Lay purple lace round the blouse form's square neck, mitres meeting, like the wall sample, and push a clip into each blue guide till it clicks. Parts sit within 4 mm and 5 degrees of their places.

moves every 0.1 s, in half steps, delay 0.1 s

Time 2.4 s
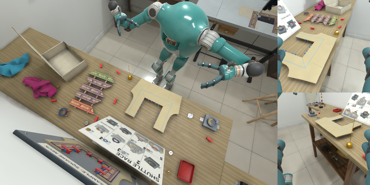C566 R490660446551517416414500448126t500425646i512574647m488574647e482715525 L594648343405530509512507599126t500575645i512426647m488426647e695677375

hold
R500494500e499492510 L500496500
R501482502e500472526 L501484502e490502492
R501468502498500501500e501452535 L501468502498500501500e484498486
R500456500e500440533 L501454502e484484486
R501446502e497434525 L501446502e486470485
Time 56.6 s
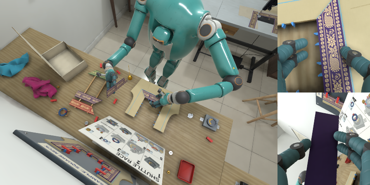C566 R471660330529465411464582456039t500471645i512524646m488530647e489692447 L534702327448581527560512579053t500536646i512466647m488466647e636653332

L499458503t500499500
L488458500502496503500t500502501
L479470497506488506500t500504501i500499500m500499500
L461490495511476510500t500504500
L442506492514468515500
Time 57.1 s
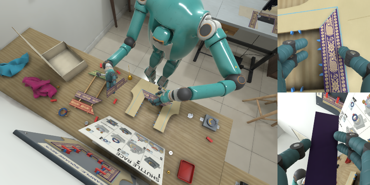C566 R471660330529465411464582456039t500471645i512524646m488530647e489692446 L532693328445580526557512581051t500534646i512466647m488466647e636650331

L432498494518462520500i500499500e481528503
L428480496521458522500
L431462500524460525500
L435456502525460527500
L439454502527462527500
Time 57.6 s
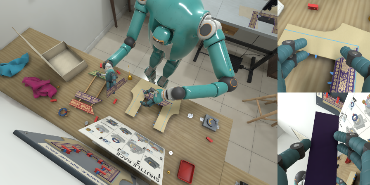C566 R471660330529465411464582456039t500471645i512524646m488530647e490692447 L514689326425564517524503597055t500537645i512465647m488465647e631658332

L443454504531466530500
L447456503534468530500
L452460503534470530500
L459462503535472532500
L464466504536476534500
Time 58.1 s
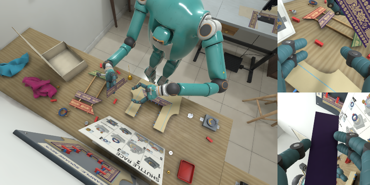C566 R471660330529465411464582456039t500471645i512524646m488530647e490692447 L498676327408538505495475597055t500537645i512465647m488465647e625668335

L467470505536478534500
L472472504536480534500
L477474505537484535500
L483478504537486535500
L489482505537488535500
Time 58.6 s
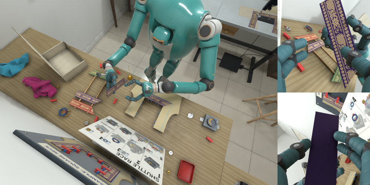C566 R471660330529465411464582456039t500471645i512524646m488530647e490692447 L490667328400507495491441580055t500537645i512465647m488465647e617686348

L493484504535492535500
L495486503523494528500
L497492502515496519500
hold
hold
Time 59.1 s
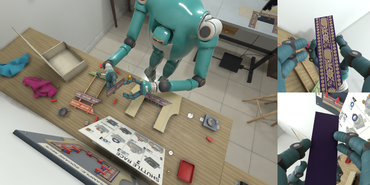C566 R471660330529465411464582456039t500471645i512524646m488530647e490692447 L488662328403482486505421562055t500537645i512465647m488465647e612696359

hold
L486500507498500501500
L474500515499500503500
L470500517
L474500515
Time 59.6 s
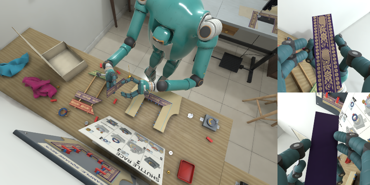C566 R471660330529465411464582456039t500471645i512524646m488530647e490692447 L484662330403480486507421561055t500537645i512465647m488465647e609697360

L479500511
L482502509
L484502508
L486502507
L492502505
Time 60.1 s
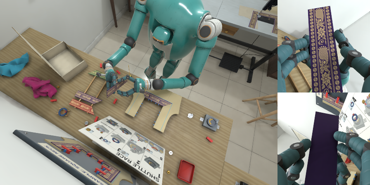C566 R471660330529465411464582456039t500471645i512524646m488530647e490692447 L479662333403480486507421561055t500537645i512465647m488465647e603699364

hold
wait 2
L500502500
Lt500496500i500504500m500504500
L500502500t500495500i500505500m500505500
Lm500505500
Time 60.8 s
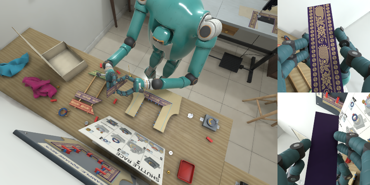C566 R471660330529465411464582456039t500471645i512524646m488530647e490692447 L478663333403480486507421561052t500535645i512466647m488466647e602699365

Lt500495500i500505500m500505500
Lt500495500i500505500m500505500
Lt500500501i500501500m500501500
Lt500498499i500501499m500503499
hold
Lt500495499i500502500m500504499
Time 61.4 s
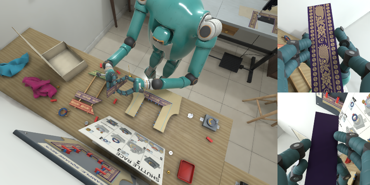C566 R471660330529465411464582456039t500471645i512524646m488530647e490692447 L478663333403480486507421561044t500532646i512472646m488470647e602699365

hold
hold
Rt500502500m500496499
Rt500499500m500499500
Rt500498500i500502500m500502500
Rt500497500i500503500m500503500
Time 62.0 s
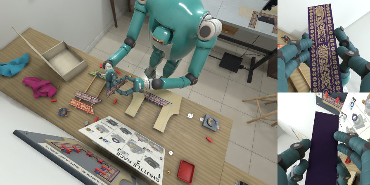C566 R471660330529465411464582456040t500470645i512524646m488531647e490692447 L478663333403480486507421561041t500530645i512473646m488470647e602699365

Rt500496500i500505500m500504500
Rt500494500i500510500m500506500
Ri500509500m500504500
Ri500507500m500502500
hold
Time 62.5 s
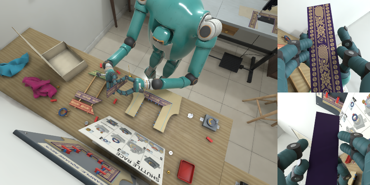C566 R471660330529465411464582456053t500464645i512532646m488536647e490692447 L478663333403480486507421561041t500530645i512473646m488470647e602699365

hold
R493502504
R480502510
R470506520
R462508530 L500500500
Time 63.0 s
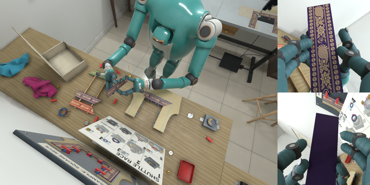C566 R469661331529465411464582456056t500463645i512536646m488537647e489692447 L478663333403480486507421561041t500530645i512473646m488470647e602699365

R460510533
R463510531
R475508524
R488504510
hold
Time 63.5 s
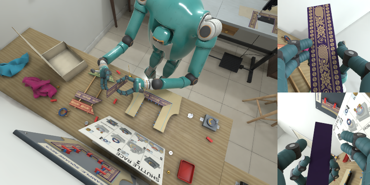C566 R459663339529465411464583457056t500463645i512536646m488537647e485693452 L478663333403480486507421561041t500530645i512473646m488470647e602699365

hold
hold
L505484497499500496500e497500499
L513464494500500488500e487502506
L523438487498498482500
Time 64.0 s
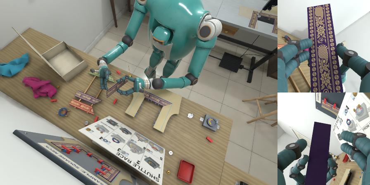C566 R459663339529465411464582456056t500463645i512536646m488537647e485693452 L479660333402483486505421561041t500530645i512473646m488470647e602699365

L534420483498496475500
L544410476498494468500
L554410472496494464500
L566424466495494463500
L576440463495492460500e520414403
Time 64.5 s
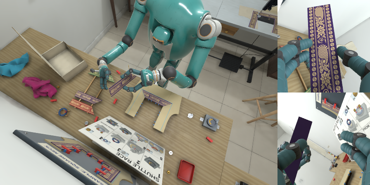C566 R459663339529465411464582456056t500463645i512536646m488537647e485692452 L490639327402509482482425563041t500530645i512473646m488470647e595692356

L584460457494492458500
L590480455494494461500
L590506455493494464500
L589522457494494466500
L583540458494494466500
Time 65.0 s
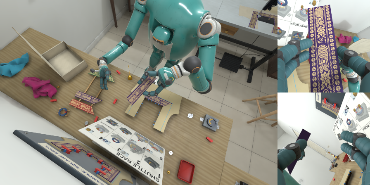C566 R459663339529465411464582456056t500463645i512536646m488537647e485692452 L514634315413541474453441565041t500530645i512474646m488470647e606673336

L578552461493494467500
L568566465492494465500
L560574471492494465500
L550584474490494466500
L545590478490494466500
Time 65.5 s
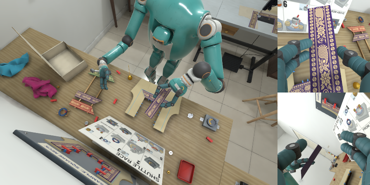C566 R459663339529465411464582456056t500463645i512536646m488537647e485692452 L534652306431564465433464565041t500530645i512474646m488470647e623669335

L538592482491492468500
L532594484489492469500
L527598487489494469500
L524600489489494472500
L522598490490494473500e516512513
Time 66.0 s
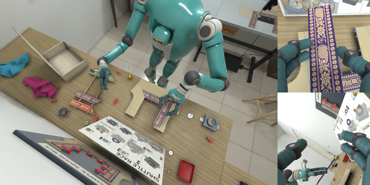C566 R459663339529465411464582456056t500463645i512536646m488537647e485692452 L544678301455577455423492563041t500530645i512474646m488470647e632672340

L521590491490494473500
L516566492491494479500
L509544496494496487500
L504522499
hold
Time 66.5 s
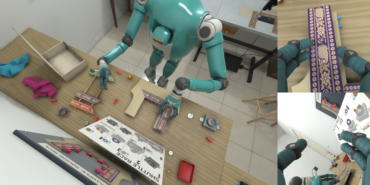C566 R459663339529465411464582456056t500463645i512536646m488537647e485693452 L548697299472580447420512559041t500530645i512474646m488470647e634675343

L500500500
hold
L498502501
L495508503498500501500
L490514507494502502500
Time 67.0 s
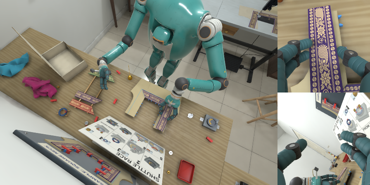C566 R459663339529465411464582456056t500463645i512536646m488537647e485693452 L548698299472580447420511559041t500530645i512474646m488470647e634675343

L488516508494502502500
L492516505495502503500
L495516503497500502500
L498514501t500498500m500503500
Lt500499500m500501500
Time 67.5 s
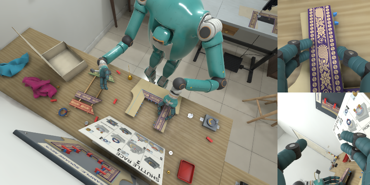C566 R459663339529465411464582456056t500463645i512536646m488537647e485693452 L546702300470577444420513559041t500530645i512474646m488470647e634678346

Lt500501500i500499500m500499500
Lt500502500i500497500m500498500
Lt500504500i500496500m500497500
Lt500504500i500495500m500496500
Li500495500m500498500
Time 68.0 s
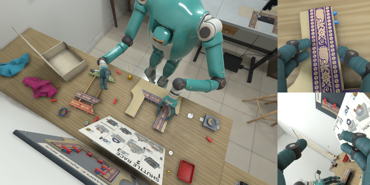C566 R459663339529465411464582456056t500463645i512536646m488537647e485693452 L546702300470577444420513559047t500533646i512471646m488467647e634679346

Li500496500
hold
L495502503
L488502508
L485502510
